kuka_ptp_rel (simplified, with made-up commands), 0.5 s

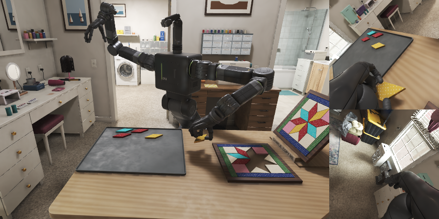R joints 133 69 -67 96 95 -115 29, 342 -393 475, 0 0 -100, 100 0 0, 96, tips 15 -12 123, 21 106 124, 4 106 125, -13 107 122, -28 104 102. L joints 92 93 -103 102 125 -65 -72, 326 416 56, -6 -2 -100, -34 94 0, 21, tips 16 -22 107, 17 -71 108, 6 -45 65, -10 -41 57, -22 -41 52. Torso joints 293. Base. Camera 1059 851 514, -69 -63 -35, -67 74 1

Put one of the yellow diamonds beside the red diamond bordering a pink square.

R: PTP_REL {A1 0.54, A2 -0.35, A3 -0.10, A4 -0.50, A5 0.00, A6 -0.31, A7 -0.11}
L: PTP_REL {A1 -1.57, A2 1.54, A3 1.51, A4 -20.65, A5 5.93, A6 -8.53, A7 -9.31}
L: GRIP(5.8)
SET_torso({t1 -2.7})
